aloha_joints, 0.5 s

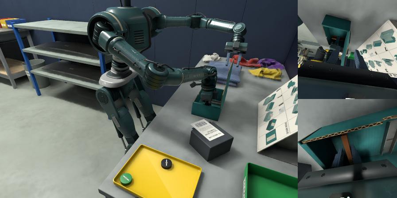R joints 66 15 -86 76 60 -79 64, 523 -45 821, 16 -1 -99, 3 100 -1, 25. L joints 90 42 -94 66 129 -70 -75, 581 185 1011, 3 -64 -77, 100 0 4, 44. Torso joints 418. Base. Camera 594 -869 1341, -39 77 -50, 89 45 0
[1.564, 0.732, -1.637, 1.151, 2.250, -1.230, -1.306, 0.40, 1.161, 0.269, -1.496, 1.319, 1.052, -1.374, 1.118, 0.23, 0.418, 0.000, 0.000, 0.000]

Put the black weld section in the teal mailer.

[1.563, 0.732, -1.638, 1.151, 2.249, -1.230, -1.306, 0.40, 1.290, 0.327, -1.436, 1.459, 1.155, -1.526, 1.176, 0.23, 0.419, 0.000, 0.000, 0.000]
